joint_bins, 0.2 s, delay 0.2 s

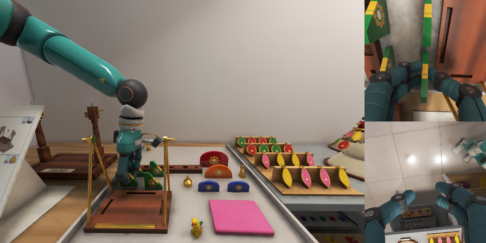R joints 5 146 -4 104 -35 70 55, 363 -407 327, 1 1 -100, -65 76 0, 29, tips 0 -24 145, 12 23 146, -12 23 147. L joints 74 100 -91 130 -98 67 -87, 279 399 60, -10 10 -99, -71 -70 0, 2, tips 0 10 145, 12 -10 146, -12 -10 146. Torso joints 477. Base. Head 46 11. Camera 173 67 285, 68 70 -20, 72 -70 0

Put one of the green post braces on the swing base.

128 128 128 128 128 128 128 60 128 128 128 128 128 128 128 128 128 140 141 141 133 148 146 120 0 128 128 128 128 128 128 128 128 128 128 128 128 128 128 128
